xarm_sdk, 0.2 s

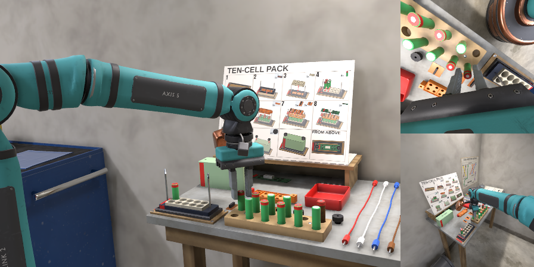R 584 74 67, 0 0 -100, -99 13 0, 26. Base. Camera 140 -806 412, 36 91 -19, 92 -38 -7
arm.set_servo_cartesian([584.3, 74.1, 67.5, 180.0, 0.1, -97.6])
arm.set_gripper_position(200)
base.move(0.0, 0.0, 0.0)

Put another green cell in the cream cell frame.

arm.set_servo_cartesian([584.6, 73.6, 67.4, 180.0, 0.1, -97.6])
arm.set_gripper_position(100)
base.move(0.2, -0.1, 0.0)
